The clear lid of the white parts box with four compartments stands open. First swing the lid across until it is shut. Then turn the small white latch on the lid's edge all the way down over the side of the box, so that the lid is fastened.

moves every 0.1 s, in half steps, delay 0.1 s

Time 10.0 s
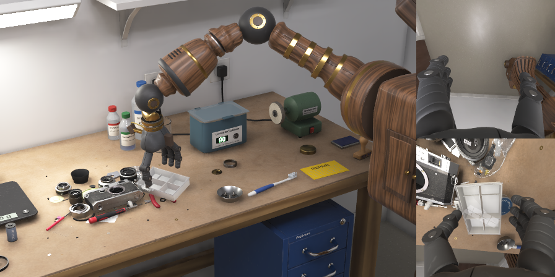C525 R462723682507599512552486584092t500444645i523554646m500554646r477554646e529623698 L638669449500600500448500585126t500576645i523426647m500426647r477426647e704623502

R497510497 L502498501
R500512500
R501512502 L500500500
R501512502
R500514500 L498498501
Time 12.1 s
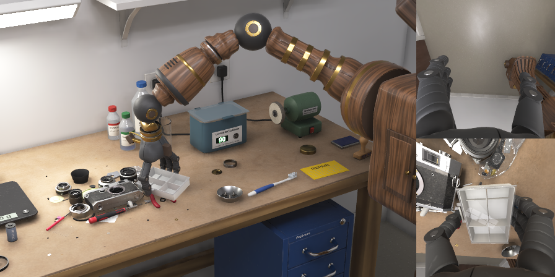C525 R461729682507599512552486584084t500449645i523551647m500551647r477551647e527625696 L638669449500600500448500585126t500576645i523426647m500426647r477426647e703622503

hold
R500502500502500499500
R500504500505500496500
R501506498507500496500
R501508498507500496500
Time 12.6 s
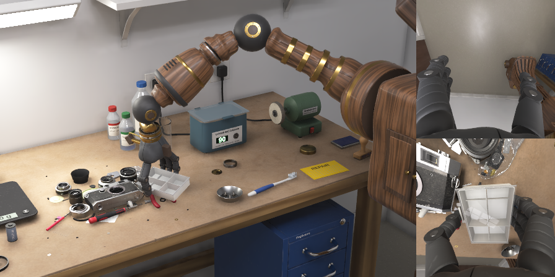C525 R461729682509598515552483584084t500449645i523551647m500551647r477551647e526626693 L638669449500600500448500585126t500576645i523426647m500426647r477426647e704623503

R500510500507500494500
R500512500507500494500
R500510500505500496500
hold
hold
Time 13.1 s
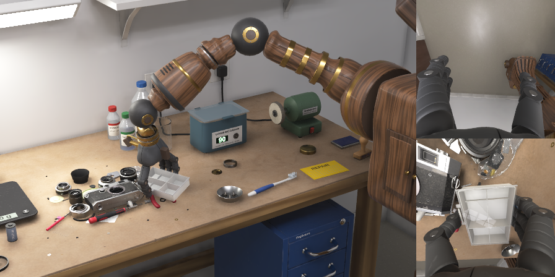C525 R461730682512597519552478583083t500450645i523551647m500551647r477551647e525627690 L638669449500600500448500585126t500576645i523426647m500426647r477426647e704623502

R502506501 L499498502
L498498501
R502510499505498496500 L500500500
R502512499507500494500
R499514498505500496500
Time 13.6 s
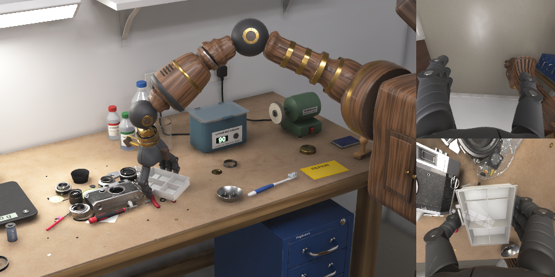C525 R461730682513597521551475582082t500451645i523551647m500551647r477551647e524628688 L638669449500600500448500585126t500576645i523426647m500426647r477426647e704623502

R499518498 L498498501
R499518498503500497500
R499520498t500519499i500484499m500484499r500484499
R499520498
R500520500t500520499i500486500m500486500r500486500
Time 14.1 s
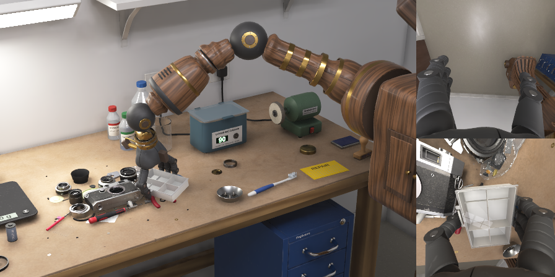C525 R461731681513597522551474582080t500453644i523551647m500551646r477551646e523629685 L638669449500600500448500585126t500576645i523426647m500426647r477426647e704623502

R499520498
R499520498 L494498502
R499520498 L496498501
R502520499 L496498501
hold
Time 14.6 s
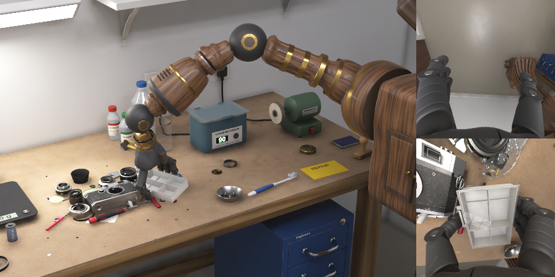C525 R460731680513597522551474582079t500456644i523553647m500553646r477553646e522630684 L639669449500600500448500585126t500576645i523426647m500426647r477426647e704623503

R503520503 L492500500
hold
R504518505t500513499i500488500m500488500r500489500
R507512511t500504500i500496500m500496500r500496500
R508504514499500498500t500499500i500501500m500501500r500501500
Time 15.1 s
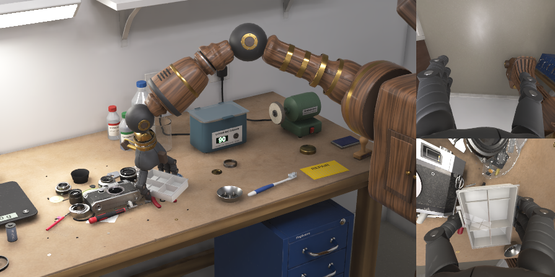C525 R461731680513597522551474582080t500454644i523553647m500553646r477553646e523629685 L638669449500600500448500585126t500576645i523426647m500426647r477426647e703623503

R508498512494500502500t500499500i500502500m500502500r500502500
R505492509489500505500t500499500i500504500m500504500r500503500
R504488505486500508500t500498500i500504500m500504500r500504500
R505488503486500510500t500490501i500507500m500506500r500507500
R501492498t500486501i500504500m500503500r500504500
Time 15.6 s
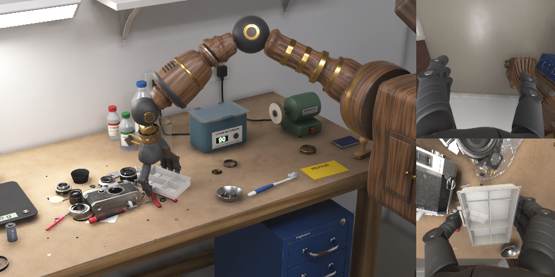C525 R462729683508599513553485584090t500450644i523558647m500558646r477558646e527626695 L638669449500600500448500586126t500576645i523426647m500426647r477426647e703623503

Rt500489501i500501500
hold
hold
R500498500
Rt500499500
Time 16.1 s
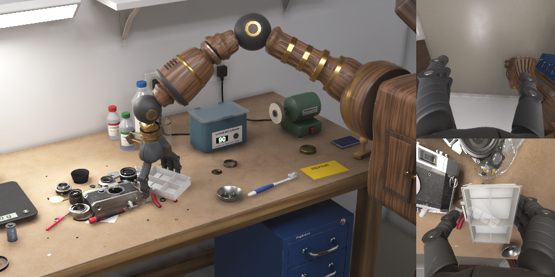C525 R462729682508599512552486584102t500440645i523560647m500560646r477560646e527625695 L638669449500600500448500585126t500576645i523426647m500426647r477426647e704623502

R501500502t500511500i500492500m500491500r500490500
R502500506500502500500t500514500i500488500m500487500r500487500 L498500499
R503500510502506499500t500511500i500488500m500487500r500487500 L498500501
R503500510502506501500t500504500i500489500m500489500r500494500
R502500506502504501500t500503501i500498501m500497501
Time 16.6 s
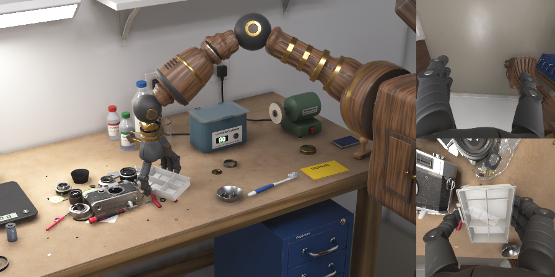C525 R462729683508599513555485582086t500446645i523550646m500550646r477550646e527625696 L638669449500600500448500585126t500576645i523426647m500426647r477426647e703623503

Rt500515501i500495501m500494501r500493501
R499500502t500524500i500493501m500492501r500491501
R501500502i500491500m500490500r500490501
Rt500525498i500486499m500485499r500485500
R501500502r500484499
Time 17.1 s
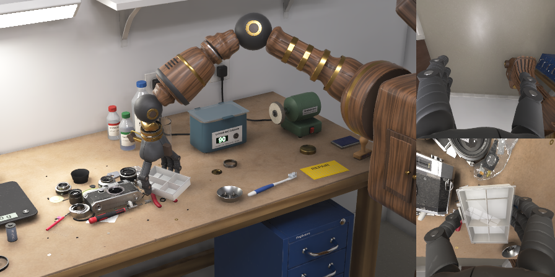C525 R462729683507599514556485582084t500448646i523550647m500550647r477550647e527625696 L638669449500600500448500585126t500576645i523426647m500426647r477426647e704623503

L496500499
hold
R501500502
R500502500501500498500
R500504500505500496500
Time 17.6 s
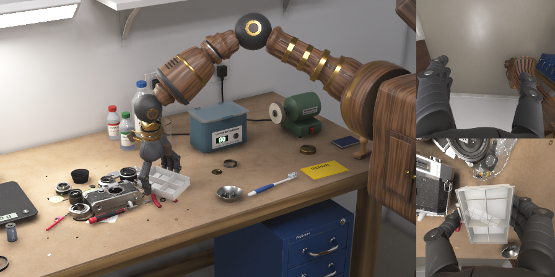C525 R462729684508599514556484582084t500447645i523549647m500549647r477549646e527626696 L638669449500600500448500585126t500576645i523426647m500426647r477426647e703623503

R500506500507500496500
R499508498507500494500
R499510498509500494500
R502514499509500494500
R500516500509500494500
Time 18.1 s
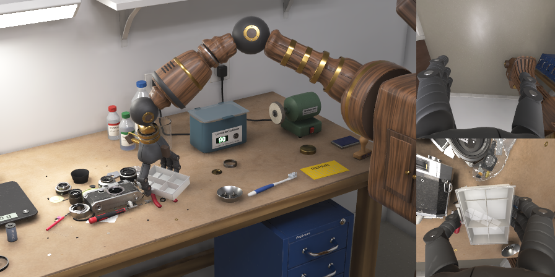C525 R462730683512597520555477580083t500449645i523550647m500549646r477549646e524627690 L638669449500600500448500585126t500576645i523426647m500426647r477426647e704623503

R500514500509500495500
R502510501507500496500 L500498500
R503512503505500496500
R501512502505500496500 L501498502
hold
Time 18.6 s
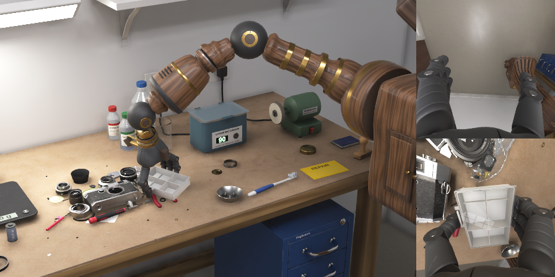C525 R462731684515596524554472579081t500451645i523549647m500549646r477549646e523629687 L638669449500600500448500585126t500576645i523426647m500426647r477426647e704623502

R502510501
hold
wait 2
L496500499
hold
hold
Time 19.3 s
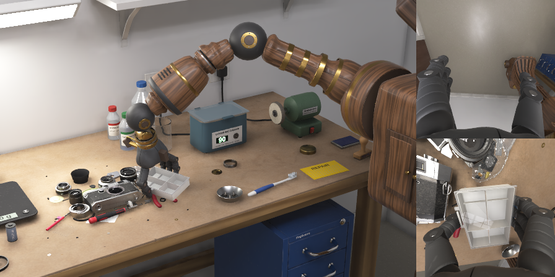C525 R461731683515596525554471579080t500451644i523549647m500549646r477549646e523629686 L638669449500600500448500585126t500576645i523426647m500426647r477426647e703623502

L499498502
Rt500519500i500486500m500484500r500484500 L503498503
L501498502
hold
R502510501
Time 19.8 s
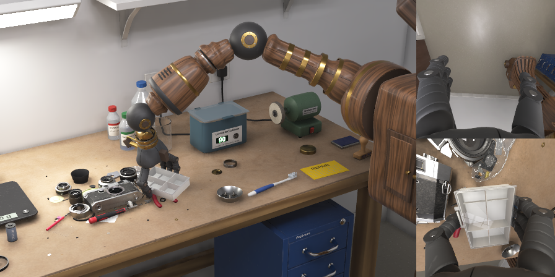C525 R462731683515596525554471579080t500451645i523549647m500549647r477549646e523629686 L639669449500600500448500585126t500576645i523426647m500426647r477426647e704623503

R502514501503500497500
R501518502
R500520500505500495500
R500524500 L496498501
R499526498
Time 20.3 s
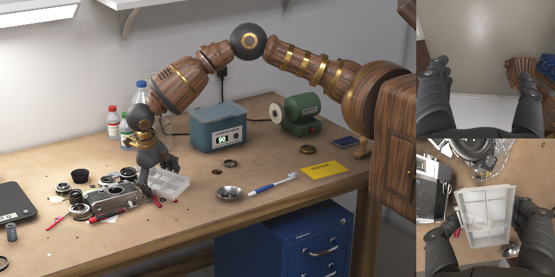C525 R461731683516595525554470579079t500453644i523550647m500550647r477550646e522630685 L639669449500600500448500585126t500576645i523426647m500426647r477426647e703623503

R499528498
R499528498 L497498503
R498528499
R498528499
R499528498
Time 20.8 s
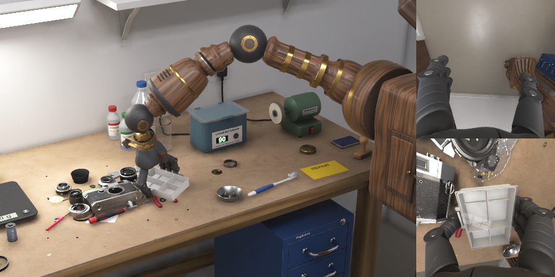C525 R461731682516595525554470579077t500456644i523551647m500551647r477551646e522631683 L638669449500600500448500585126t500576645i523426647m500426647r477426647e703623502

L494498502
hold
R503524503t500508500i500490500m500490500r500489500
R507516509501500498500t500501500i500498500m500498500r500498500
R508508512498500501500t500499500i500501500m500501500r500501500
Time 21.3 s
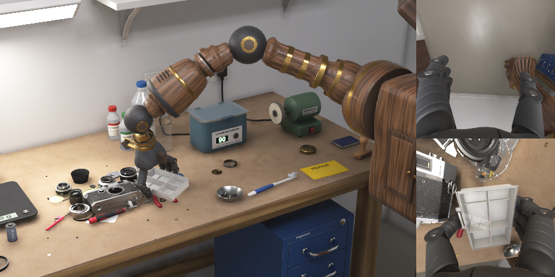C525 R461731682515595525554470579078t500456643i523552647m500552647r477552646e522630684 L638669449500600500448500585126t500576645i523426647m500426647r477426647e704623503

R508498512495500504500t500498500i500502500m500502500r500502500
R506490509491500505500t500498500i500503500m500503500r500503500
R502478501491500505500t500492501i500506500m500506500r500506500
R499476498495500505500t500490501i500506500 L502500499
R499486498495500505500t500488501i500504500m500503500r500503500
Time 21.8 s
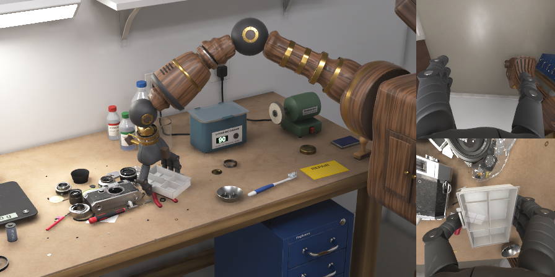C525 R462728683512598519555478581089t500450644i523557647m500557647r477557646e526626692 L638668449500600500448500585126t500576645i523426647m500426647r477426647e703623503

R500494500t500492501i500500499
R501498502498500501500i500499500
hold
hold
hold
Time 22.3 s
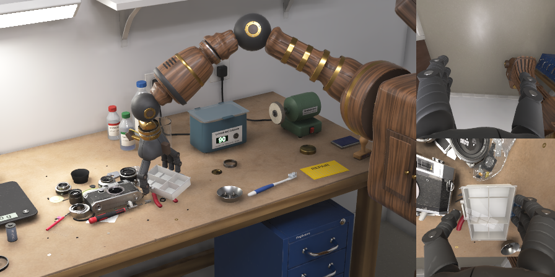C525 R461727684510598517555481581100t500441645i523559646m500559647r477559646e526625694 L638669449500600500448500585126t500576645i523426647m500426647r477426647e703623503

hold
hold
R502500499 L502498501
hold
R499500498 L500500500
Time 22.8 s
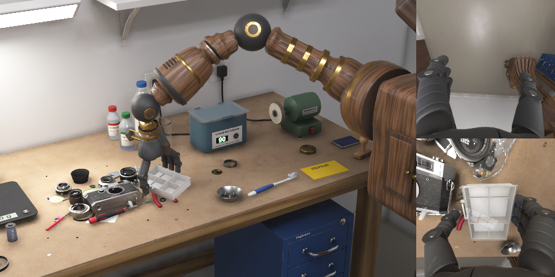C525 R462727683510598517555481581100t500440645i523559647m500559647r477559646e526625693 L639668449500600500448500585126t500576645i523426647m500426647r477426647e704623503

R498502501 L496502499
hold
hold
L502498501
R502496499
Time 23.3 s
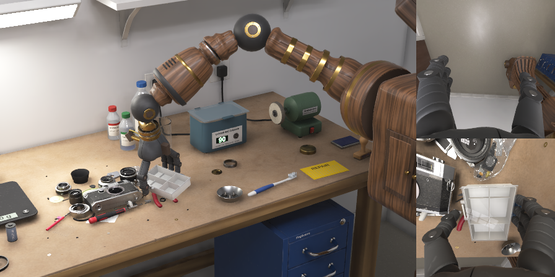C525 R461727683510598517556481581100t500440645i523559647m500559647r477559646e526625693 L638669449500600500448500585126t500576645i523426647m500426647r477426647e703623503

R502494499
R502490501498500501500
R501480502
R499466498497500503500
R496450493495500504500
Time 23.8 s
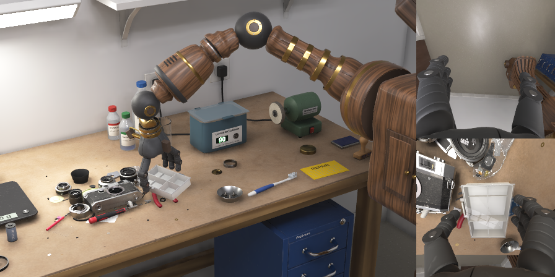C525 R462724683509598515556482581100t500440645i523559647m500559647r477559646e528623696 L638669449500600500448500585126t500576645i523426647m500426647r477426647e704623503

R496436493495500504500
R498424494495500504500
R499424498495500504500
R502430501495500504500
R503446503495500504500
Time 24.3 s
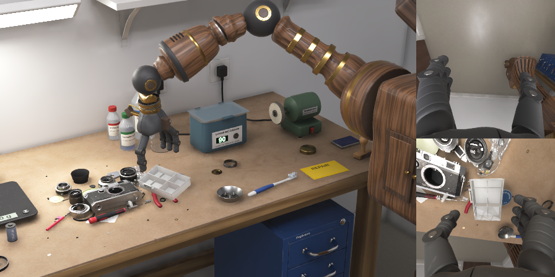C525 R461705682505599510556489582100t500440645i523559647m500559647r477559646e535615701 L638669449500600500448500585126t500576645i523426647m500426647r477426647e704623503

R503466503
R503482503
hold
hold
R500500500
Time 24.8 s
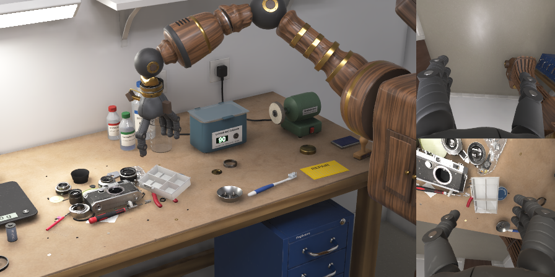C525 R461698682504600508556491582100t500440645i523559647m500559647r477559646e537613702 L638669449500600500448500585126t500576645i523426647m500426647r477426647e704623503

hold
hold
hold
hold
hold
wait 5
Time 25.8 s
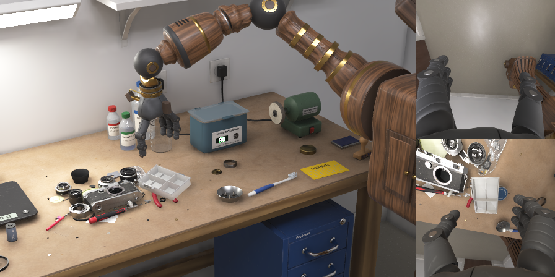C525 R462698683504600508556491582100t500440645i523559647m500559647r477559646e537613702 L637669449500600500448500586126t500576645i523426647m500426647r477426647e703623503

R501498502
R499500498
R499500496
